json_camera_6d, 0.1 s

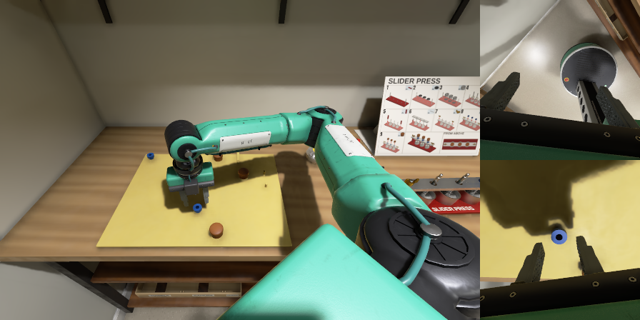R -125 114 570, -2 75 67, 98 -12 16, 46. L -460 189 86, 0 75 66, 80 -40 46, 110. Base. Head -37 42. Camera 527, 0 -75 -67
{"right": {"position": [-0.125, 0.114, 0.570], "rotation": [-0.204, -0.654, 0.728, 0.979, -0.125, 0.162], "gripper": 0.046}, "left": {"position": [-0.460, 0.189, 0.086], "rotation": [-0.606, -0.528, 0.595, 0.796, -0.399, 0.456], "gripper": 0.110}, "base": [0.000, 0.000, 0.000], "head": [-0.650, 0.726]}

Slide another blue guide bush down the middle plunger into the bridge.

{"right": {"position": [-0.126, 0.116, 0.572], "rotation": [-0.204, -0.654, 0.728, 0.979, -0.126, 0.162], "gripper": 0.046}, "left": {"position": [-0.460, 0.189, 0.086], "rotation": [-0.606, -0.529, 0.594, 0.796, -0.398, 0.457], "gripper": 0.110}, "base": [0.000, 0.000, 0.000], "head": [-0.647, 0.726]}
